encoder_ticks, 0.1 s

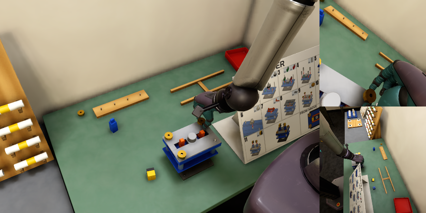R joints 29 50 25 134 23 -42 -29, 426 -32 127, 0 0 -100, 97 -23 0, 13, tips 15 27 124, 15 66 125, 7 43 74, -10 40 66, -21 39 59. Torso joints 826. Camera 64 433 807, 53 -43 -73, -63 -78 0
2377,2616,2328,3572,2310,1567,1722,13,15,27,124,15,66,125,7,43,74,-10,40,66,-21,39,59,826

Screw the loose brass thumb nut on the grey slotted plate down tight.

2292,2623,2343,3549,2579,1492,1787,0,17,53,115,18,43,116,7,43,71,-10,40,63,-21,39,56,826
